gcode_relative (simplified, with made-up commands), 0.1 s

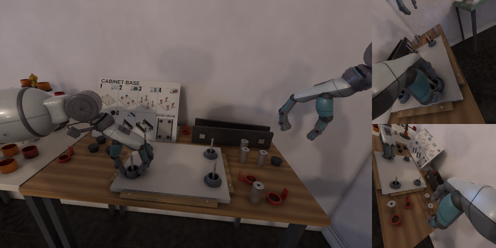R 842 -277 220, 0 0 -100, 53 85 0, 52, tips 21 22 153, 34 94 154, 9 94 154. L 643 212 42, 0 0 -100, -50 86 0, 44, tips 21 -26 153, 34 -89 154, 9 -91 153. Camera 282 -114 436, 85 32 -43, 38 -93 5

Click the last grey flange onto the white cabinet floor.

T1 G91 G1 X1.7 Y1.3 Z-1.4 A0.0 B0.0 C0.0 S51.4
T2 G91 G1 X-0.1 Y0.0 Z3.6 A0.0 B0.0 C0.0 S43.7
